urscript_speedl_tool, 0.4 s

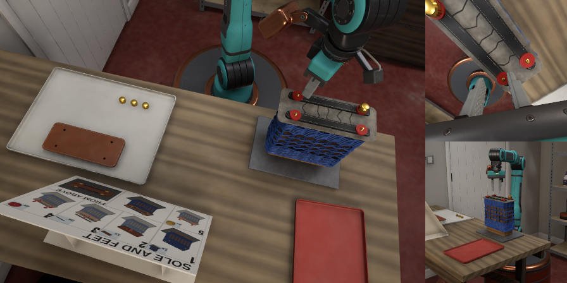R 255 529 377, -1 100 0, -67 -1 -75, 36. Base. Camera 826, 4 91 40, 100 -5 0

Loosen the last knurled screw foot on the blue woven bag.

speedl(in_tool([0.194, -0.108, 0.002, -0.02, 0.00, 0.16]), a=5)
rq_move(172)
set_base([0.000, 0.000, 0.000])
